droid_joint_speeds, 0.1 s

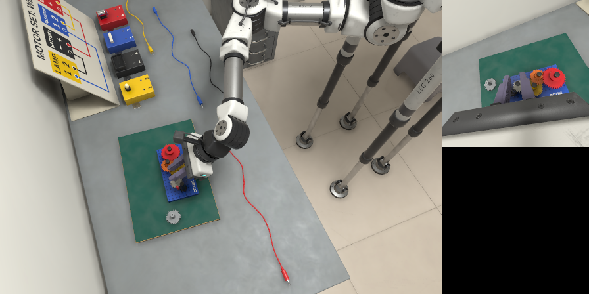R joints 39 89 -94 99 -136 77 82, 903 55 903, 69 -18 -70, -26 -97 0, 20. Torso joints 610. Base. Camera 938 431 1756, -19 -40 -89, -89 46 -2

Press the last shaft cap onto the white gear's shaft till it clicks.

[0.42, 0.17, 0.22, 0.58, 0.23, 0.00, -0.23, 0.46, 0.000, 0.000, 0.000, 0.00]
